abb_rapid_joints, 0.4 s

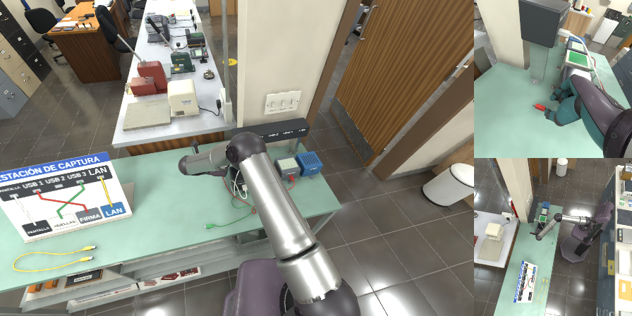R joints -35 72 24 67 103 -74 -11, 569 341 909, 40 8 -91, 30 -95 5, 12, tips 15 28 124, 16 65 126, 6 44 74, -10 40 66, -22 39 59. Torso joints 804. Base. Camera 19 169 1685, 63 10 -77, 16 -99 0
MoveAbsJ [-35.0,72.4,24.5,66.8,103.5,-73.7,-10.8], vmax, fine, tool0;
g_MoveTo 11.8;
Set_thumb [15.2,27.6,124.3];
Set_index [15.5,65.0,125.6];
Set_middle [6.2,43.8,74.1];
Set_ring [-10.0,40.2,65.9];
Set_little [-21.7,39.2,59.4];
Set_torso [804.1];
Set_base [0.0,0.0,0.0];

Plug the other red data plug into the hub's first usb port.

MoveAbsJ [-35.5,77.9,23.6,60.5,102.8,-73.3,-11.5], vmax, fine, tool0;
g_MoveTo 11.7;
Set_thumb [15.4,27.6,124.3];
Set_index [15.4,65.4,125.7];
Set_middle [5.8,43.1,73.6];
Set_ring [-10.0,40.1,65.5];
Set_little [-21.5,39.2,59.4];
